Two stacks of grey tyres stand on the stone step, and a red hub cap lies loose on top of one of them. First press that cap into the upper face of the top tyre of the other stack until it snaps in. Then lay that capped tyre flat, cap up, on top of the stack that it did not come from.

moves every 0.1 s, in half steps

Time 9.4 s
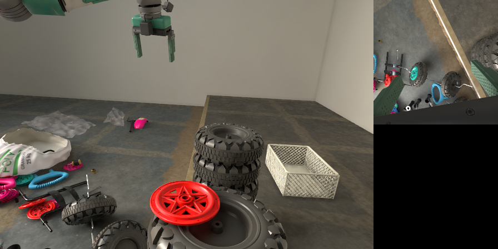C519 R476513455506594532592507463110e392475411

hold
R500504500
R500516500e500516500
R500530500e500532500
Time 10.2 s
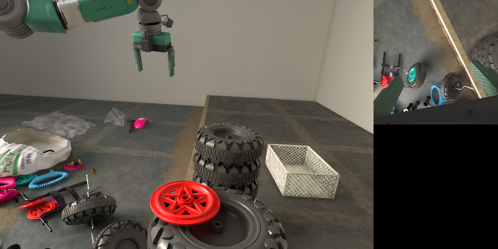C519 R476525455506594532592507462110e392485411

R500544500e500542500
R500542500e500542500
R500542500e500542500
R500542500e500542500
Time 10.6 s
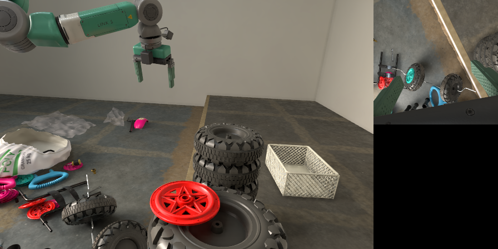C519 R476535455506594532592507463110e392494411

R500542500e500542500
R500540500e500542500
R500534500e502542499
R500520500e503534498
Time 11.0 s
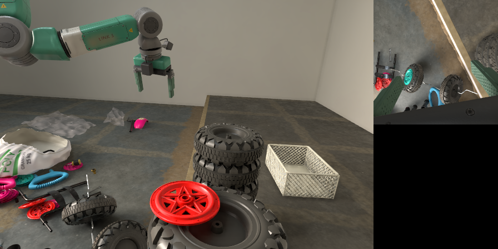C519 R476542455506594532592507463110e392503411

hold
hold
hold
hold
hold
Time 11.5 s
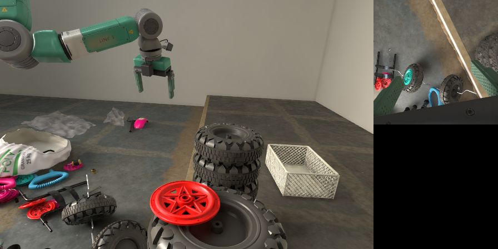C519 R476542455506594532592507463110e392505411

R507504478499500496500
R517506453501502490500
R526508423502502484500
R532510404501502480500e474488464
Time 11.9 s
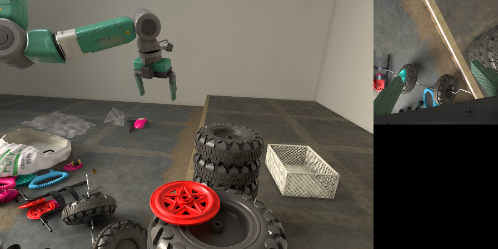C519 R479543446512594533592502462110e389504408

R537512394502504477500e473486463
R538512391501504476500e476488471
R536512392499504477500e479490476
R533512394496504476500e481490479
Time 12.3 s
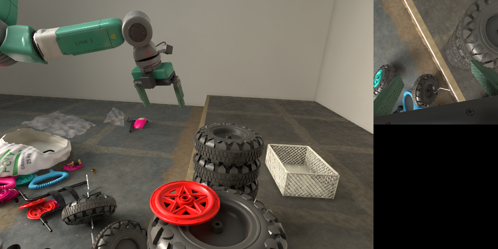C519 R487546424528590533591487460110e385502401

R528510387492504474500e477490479
R522508385489504473500
R515506382485504474500
R509506384479504473500
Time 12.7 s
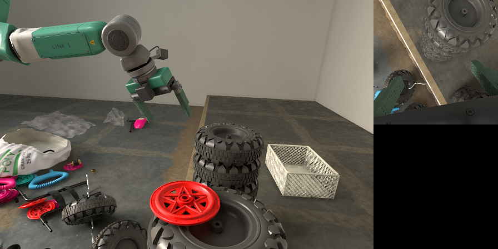C519 R492548400545586526585468459110e380500398

R500506385477504472500
R492504390472506473500
R487502398469506475500e460498505
R484498405470506477500e461498507
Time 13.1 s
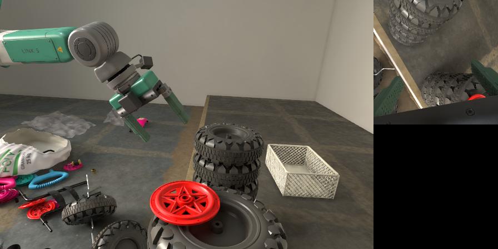C519 R491549377561579508576445465110e372499398

R481498407470508477500e463500510
R480498405468508478500
R479498408468506478500
R482496411470506477500
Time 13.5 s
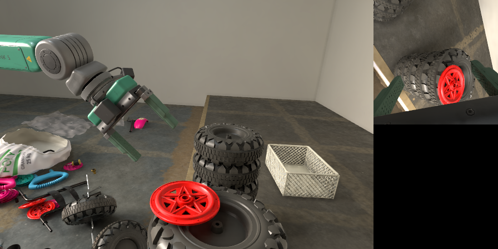C519 R487548357573567489564427476110e366499399

R486496428476506482500
R490498449482504488500
R497498473
R498500489496502498500
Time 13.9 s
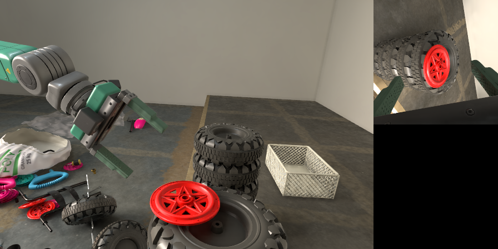C519 R484548346579558479556418485110e363498399

hold
hold
hold
R502508499498504494460
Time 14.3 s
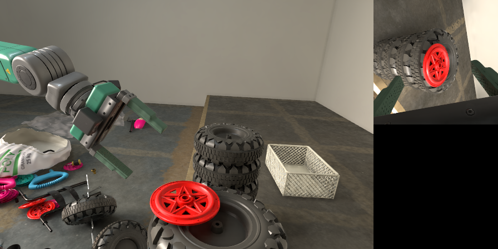C519 R484547345579557478555418485110e363498399

R503516498496508486460
R506526498491514479460
R507532496488520474460
R507536493486522471460
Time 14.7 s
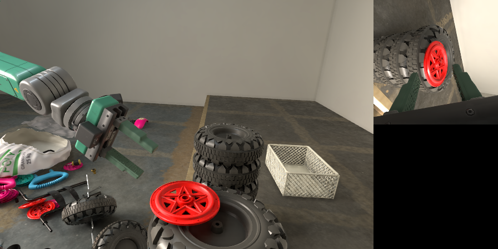C519 R486552345583545467542411485043e365503407

R507536493487522470479
R506534491487524470500
R506532491486522471500
R515526490490516478500
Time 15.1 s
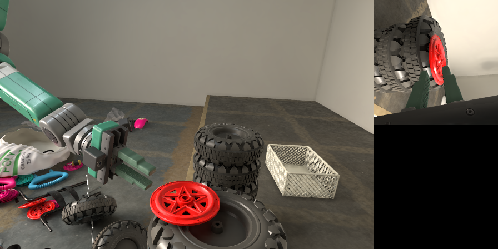C519 R487560343584523451520403489022e371504409

R526518481493510486500
R529508476496506493500
R528502484
R519498489
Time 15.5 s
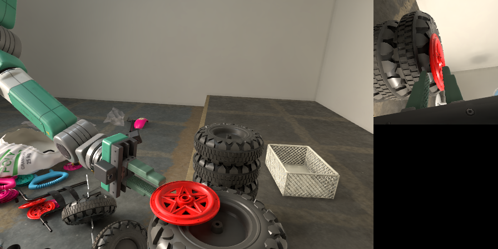C519 R492562339583515446513401492022e381503405

R515496490
hold
hold
R500500500
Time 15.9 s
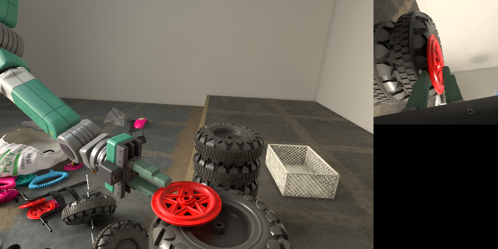C519 R494561338583516446513401492022e383503404

hold
hold
R500500500500500500497
hold
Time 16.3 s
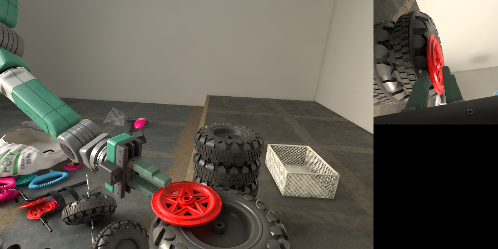C519 R494561338583516446513401492019e384503404

R500500500502500499497
hold
R500500500500500500497
hold
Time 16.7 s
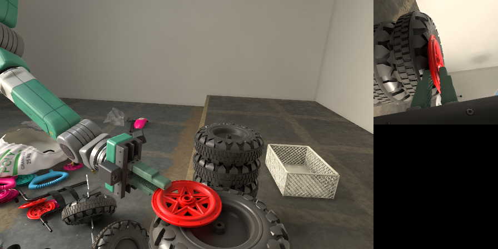C519 R494561338583516446513401491013e383503403

R500500500500500500497
hold
hold
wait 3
R501480502500500500494
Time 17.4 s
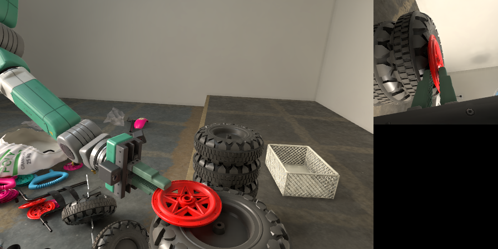C519 R494561338583516446513401491012e384503403

R505462511500498500494
R517456544500494500494
R530462578500488500500
R540470600500484500500
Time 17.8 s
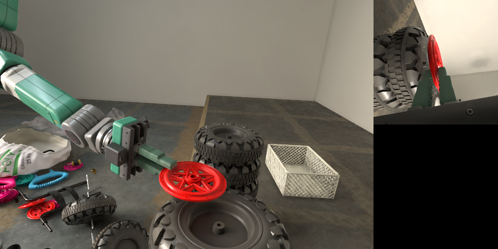C519 R498553346585516449514401492011e379506411

R543476604500480500500
R542482602499478498500
R543490604499476498500
R545498607500474500500
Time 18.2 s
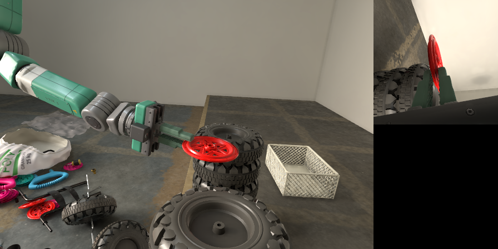C519 R507550368591515462514401494011e378508417

R544504610500470500500
R543508608500470500500
R541510605500468500500
R543510608500468500500
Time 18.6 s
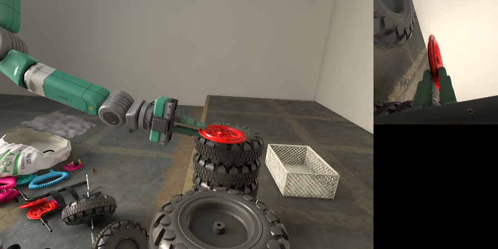C519 R516551391597516482515401497011e381506411

R541510605500470500500
R541510605500470500500
R539510602500470500500
R532508580500476500500
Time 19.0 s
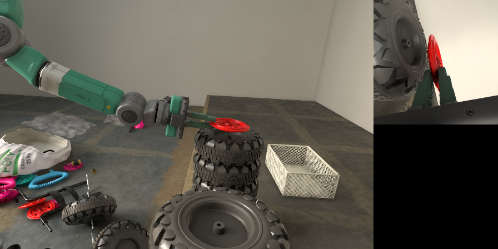C519 R523553410599515501515401500011e390503405

R522506558500484500500
R510504529500492500500
R502500511
hold
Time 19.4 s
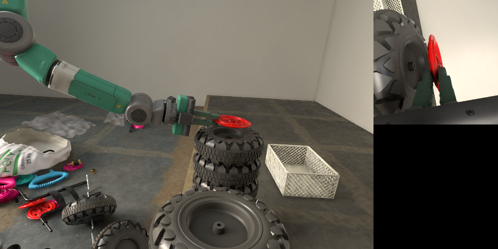C519 R527554420598515511515401502011e395501404

hold
hold
R498512501500500507500
R497524502498500516500
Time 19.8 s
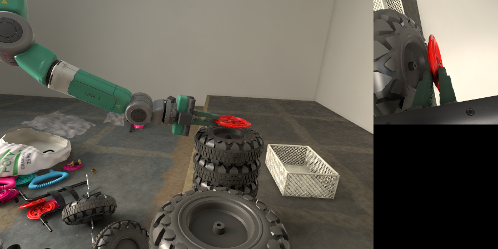C519 R527554420598516511516401502011e395502404

R495526503499500520500
R497524502498500518500
R497514499
R500506500501500504500
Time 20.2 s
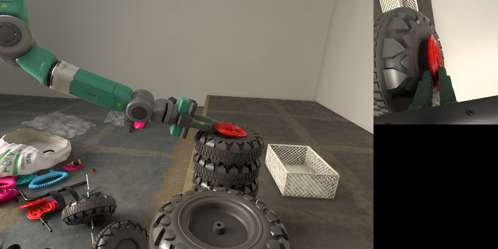C519 R526560421595528511528404504011e394503407

R500500500501500502500
hold
hold
R500500500500500500510
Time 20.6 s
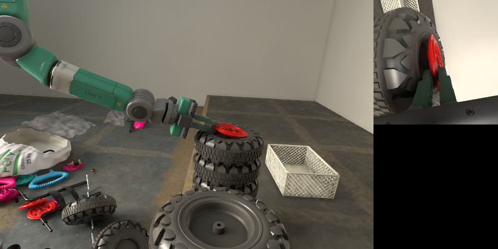C519 R526560421595529511529404503011e394503407

R500500500500500500506
hold
hold
R491498497
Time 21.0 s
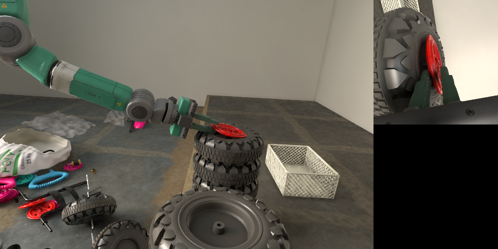C519 R526560421595529511529404503017e394503407

R472492494
R458486494501500504500
R457478497503502512500
R472474502504502517500
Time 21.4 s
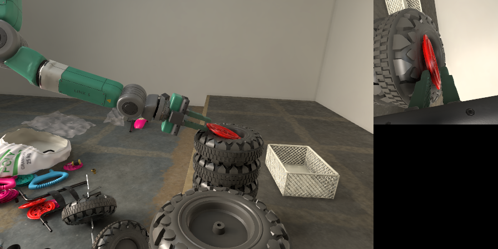C519 R519557419594533511533406502017e384505410

R492478503504502517500
R502486499519508518500
R501496497543520522500
R498502501566534523500e512516572
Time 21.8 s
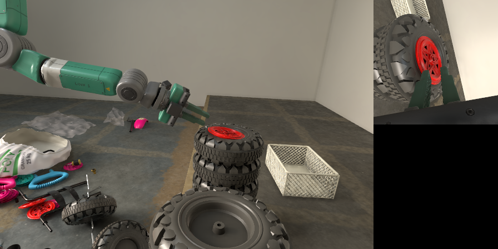C519 R518554419589544510545412485017e381509422

R498504504583546527500
R500504500591554528500
R499504498591558528500
R499504498585560527500
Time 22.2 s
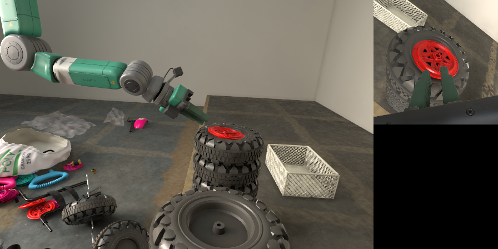C519 R518554420583554510541451423017e385511434

R497504499575556527500
R501502502555542521500
R510500501530524516500
R520496501513512513500
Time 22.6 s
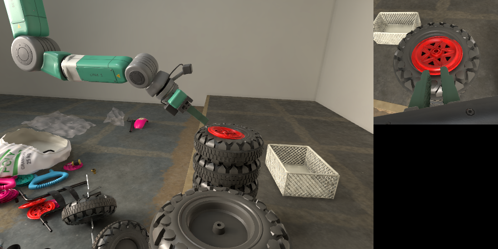C519 R518555419577563509518492402017e390511439

R531494506510510515500e562490553
R531494506507510514500e565486555
R525494505506508513500e552486542
R513498501503504508500
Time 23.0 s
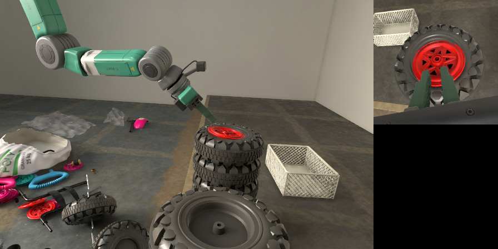C519 R524553421571570508512499401017e402508449

hold
hold
hold
hold
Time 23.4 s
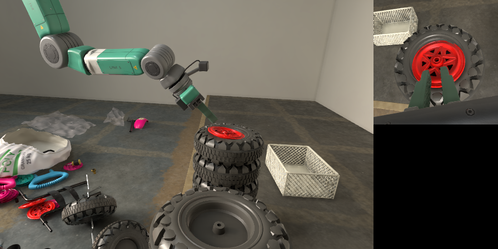C519 R524553420570570508512500401017e403508450

R503514501500500500540
R506528501500500500540
R507530503500500500535
R506522501
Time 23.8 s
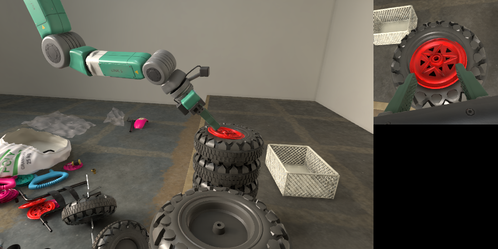C519 R525558421570570508512500401066e405508450

R507516500
R510514501
R511512502
R508512502
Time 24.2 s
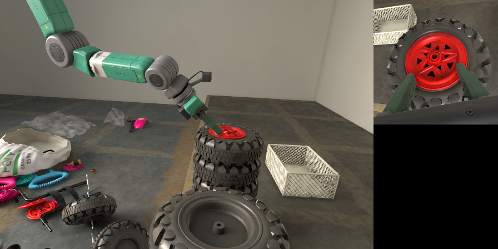C519 R527561421571570508512500401066e408507451

hold
hold
hold
R504486499
